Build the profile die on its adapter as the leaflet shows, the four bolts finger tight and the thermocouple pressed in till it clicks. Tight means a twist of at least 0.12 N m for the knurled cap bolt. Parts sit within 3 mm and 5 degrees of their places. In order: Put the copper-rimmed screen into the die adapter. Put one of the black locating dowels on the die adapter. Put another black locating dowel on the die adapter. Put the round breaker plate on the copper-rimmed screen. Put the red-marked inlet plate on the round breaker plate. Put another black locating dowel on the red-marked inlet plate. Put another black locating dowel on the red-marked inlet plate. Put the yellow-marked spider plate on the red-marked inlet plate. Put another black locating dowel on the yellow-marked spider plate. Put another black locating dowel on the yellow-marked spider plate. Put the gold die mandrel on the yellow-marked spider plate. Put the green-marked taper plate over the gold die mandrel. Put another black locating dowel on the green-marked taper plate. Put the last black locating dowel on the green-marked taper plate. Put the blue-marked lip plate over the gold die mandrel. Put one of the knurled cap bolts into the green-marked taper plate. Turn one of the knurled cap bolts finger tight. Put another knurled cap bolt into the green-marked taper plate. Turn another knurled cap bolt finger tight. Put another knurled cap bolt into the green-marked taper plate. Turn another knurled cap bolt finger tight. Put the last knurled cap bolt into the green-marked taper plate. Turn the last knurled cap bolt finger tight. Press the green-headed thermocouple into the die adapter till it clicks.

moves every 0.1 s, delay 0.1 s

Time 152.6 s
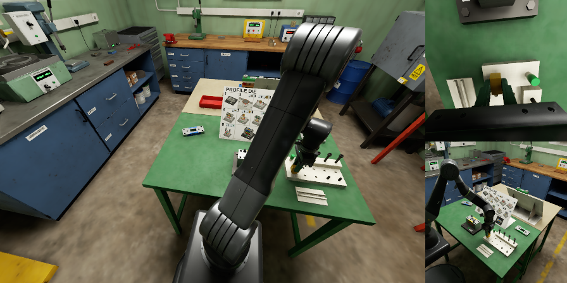C544 R596651363500600500518500598021e546522330

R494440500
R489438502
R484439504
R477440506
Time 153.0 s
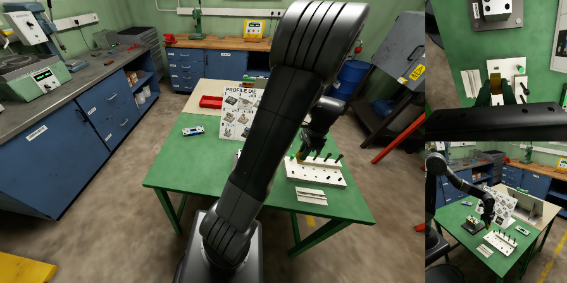C544 R593628364500600500518500598021e535513318

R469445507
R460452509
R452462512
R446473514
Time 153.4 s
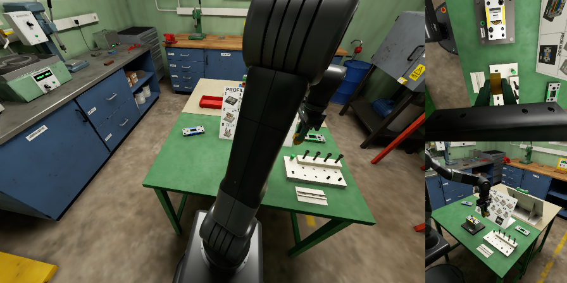C544 R581604367500600500518500598021e522508306

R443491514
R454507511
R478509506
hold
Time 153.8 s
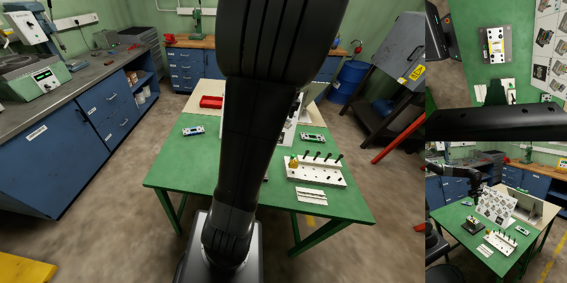C544 R559598373501600500518500598000e514506299

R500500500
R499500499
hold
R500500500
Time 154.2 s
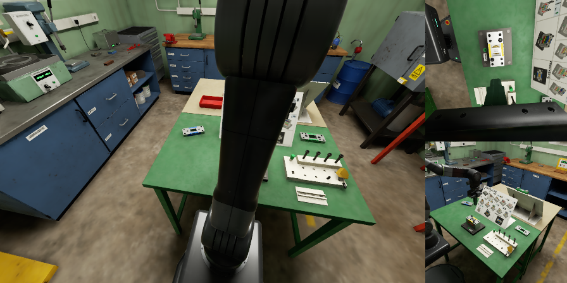C544 R558599373500600500518500598000e514506300

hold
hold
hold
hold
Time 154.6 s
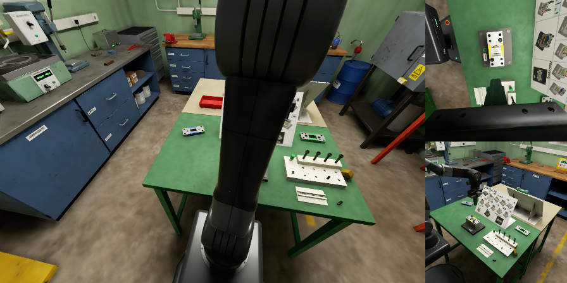C544 R558599373500600500518500598000e514506300

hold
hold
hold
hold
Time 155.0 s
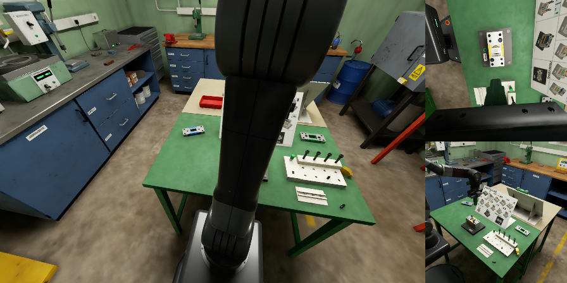C544 R558599373500600500518500598000e514506300

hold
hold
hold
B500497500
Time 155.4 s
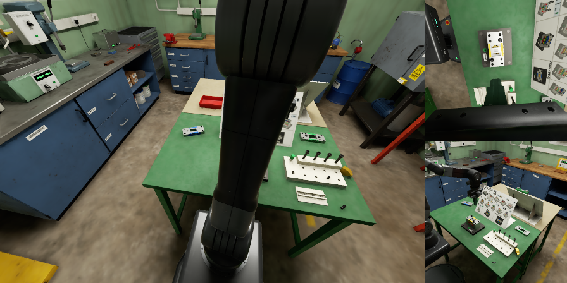C544 R558599373500600500518500598000e514506300

B499486500
B498471500
B498457499
B497449499
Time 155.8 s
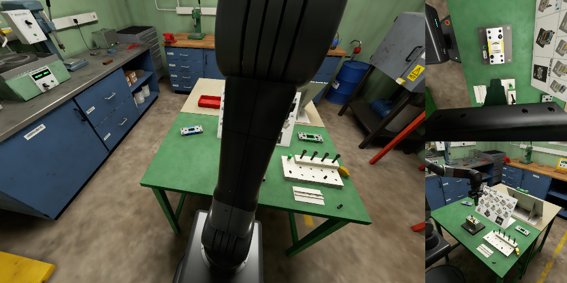C544 R558599373500600500518500598000e515506300

B497447499
R499499499 B497452500
B498462500
B499476500
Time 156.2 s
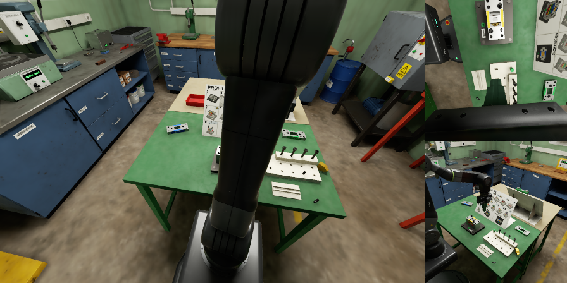C544 R557599373500600500518500598000e513506300

hold
hold
hold
hold
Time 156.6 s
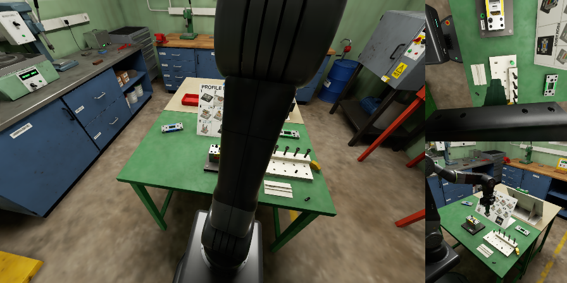C544 R557599374500600500518500598000e514506300

hold
hold
hold
R503502499500506500533
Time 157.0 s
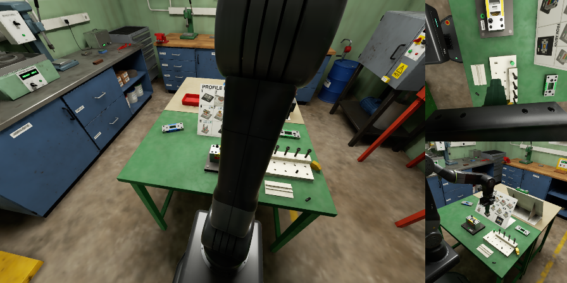C544 R558599373500600500518500598000e514506300

R509505499500514499500
R516509499500525499500
R521513499499534498500
R523514499499538498500
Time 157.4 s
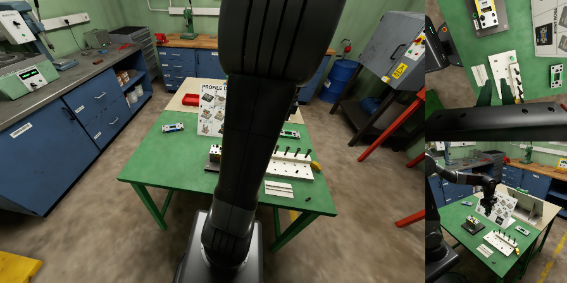C544 R562602373500600500539500592028e515506302

R523514498499539498500
R524515498499539498500
R524515498498539499500
R523514498498539499500
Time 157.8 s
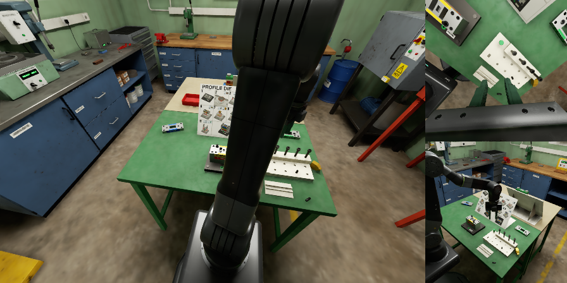C544 R572608373502600497583500555033e520508309

R523514498498539499500
R523514498498539499500
R523514498498539499500
R522515498498539500500
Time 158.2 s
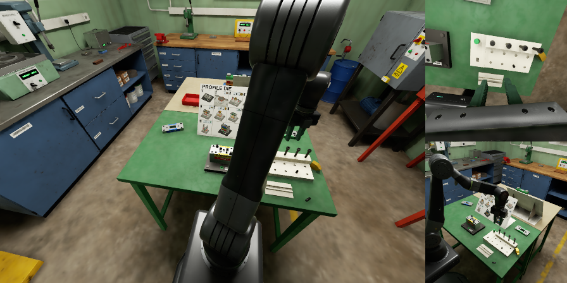C544 R583615372499600493600500498033e528511317

R522515498499539500500
R522514498499539500500
R522514498499540501500
R522514499499540501500
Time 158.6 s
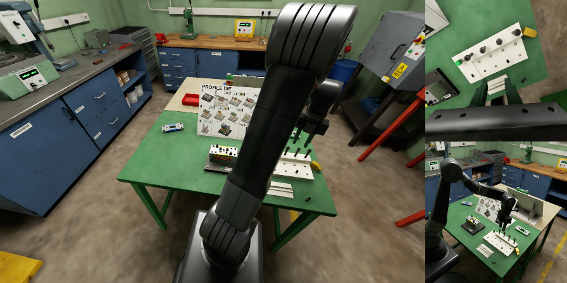C544 R593622371494600492581500442033e537515324

R522514500499539501500
R521514500499539501500
R522514499499539501500
R522514499500539501500
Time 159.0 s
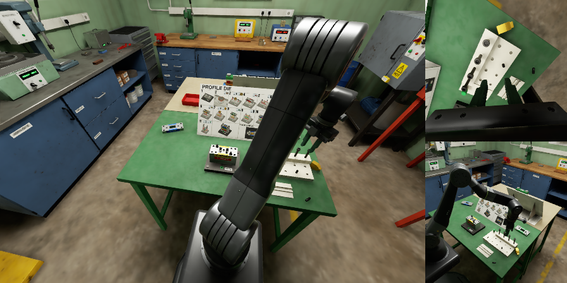C544 R602627372488599495541500409033e546521328

R522514500500539502500
R522514500501539502500
R523514500501539501500
R523514500501539501500
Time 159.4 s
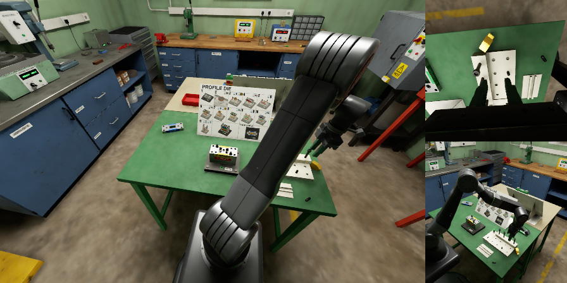C544 R613635372484599504474500403033e555526330

R523513500501539501500
R523514500501539501500
R522514500502536500500
R516514500502526500500
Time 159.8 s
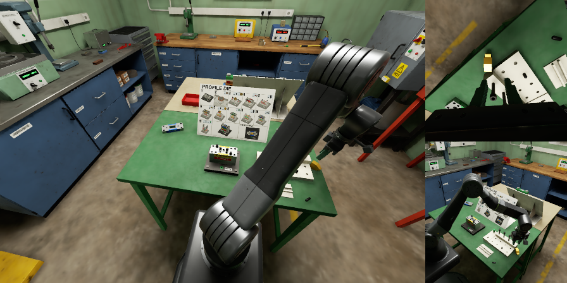C544 R624641372487598514424499435033e563530330

R508512500501516500500
R502508499
R500502499500502499500
hold
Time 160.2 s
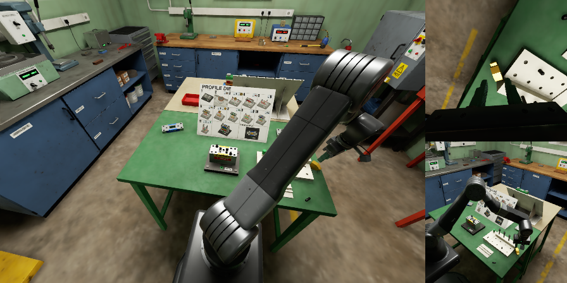C544 R629647372491598518409499458033e566533331

hold
R497502502495495498500
R495506504490491494500
R492512508484486490500
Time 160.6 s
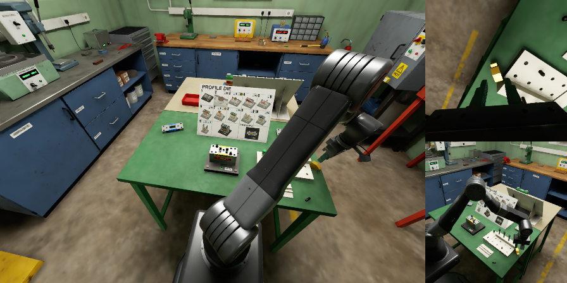C544 R629647373492599515410500456033e566533332

R492516508482483488500
R495520506487488491500
R499521500494495495500
R501518498498498498500
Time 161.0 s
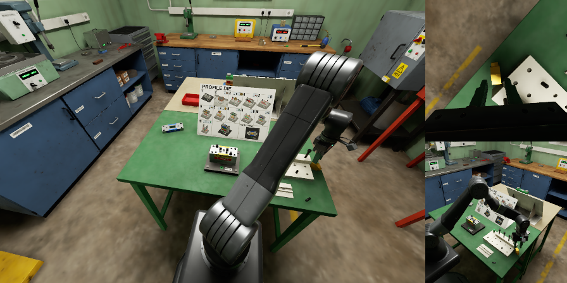C544 R626655376506600492421500439033e563537342

R500512498
R499506499
hold
R499499499
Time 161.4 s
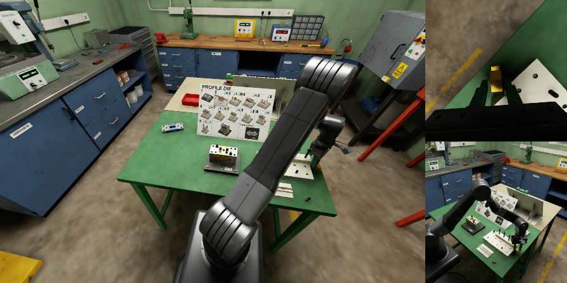C544 R627661375507599490422500437033e564540344

hold
R499499499500500500467
hold
hold
hold
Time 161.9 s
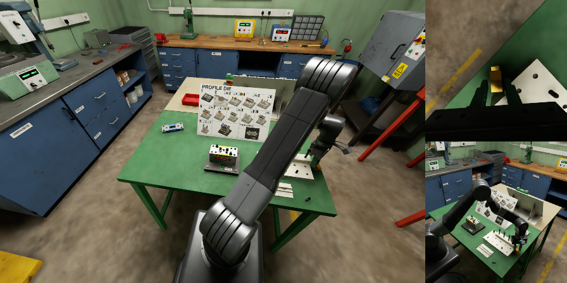C544 R627661375507599490422500437022e564540344

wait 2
R499497499
R499488499
R499475499
R499456499
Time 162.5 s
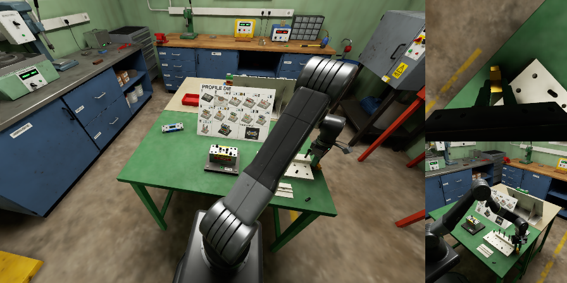C544 R627659375507599490422500437021e564540343

R498441500
R495435500501500501500
R488438501503498503500
R468452504510494508500
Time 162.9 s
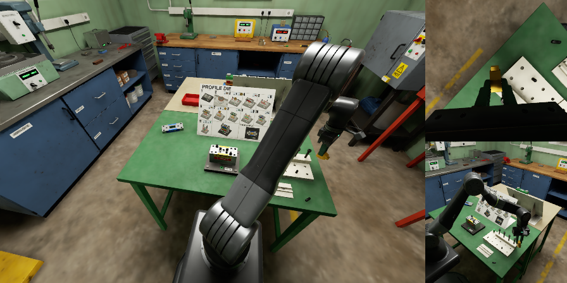C544 R626636375507599491422500437021e556530336

R446468506516490514500
R434479507518488518500
R430485508518488521500
R429487508518488522500
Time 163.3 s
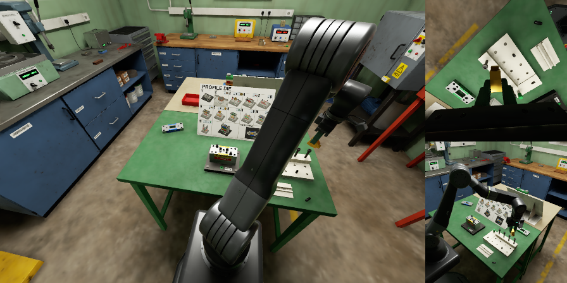C544 R606621378489599511431500428021e545519325

R428487506517487523500
R428486505516487524500
R429485505515487524500
R429484505514488525500
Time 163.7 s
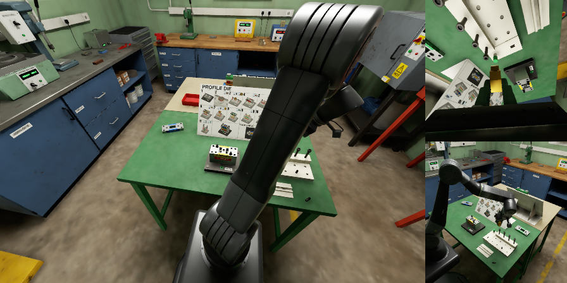C544 R575615381454584530446500416021e539514318

R428484504513488526500
R429484503511487526500
R430484502510487527500
R431485502509487528500
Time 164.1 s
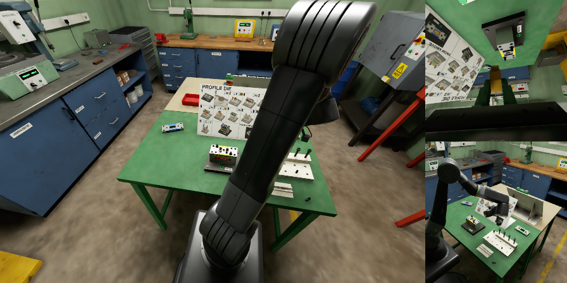C544 R545609383422554531463500407021e537514319

R434491501508488527500
R449513500505490521500
R466536499503493514500
R483552500501497508500
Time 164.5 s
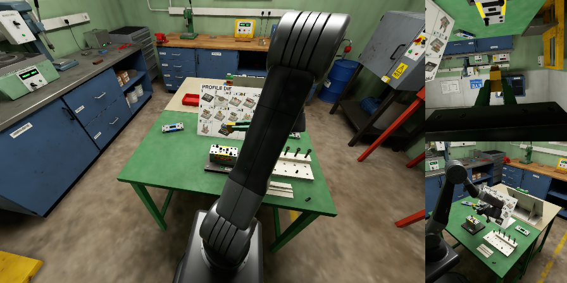C544 R518607384404519520480500402021e539519331

R494558499
R499547498
R499530498
R499514499
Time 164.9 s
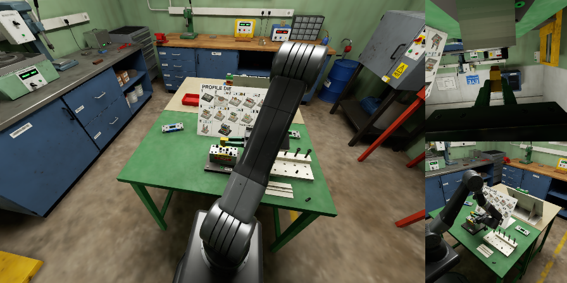C544 R514630384402512518482500402021e548534349

R499504499
hold
hold
R498502500
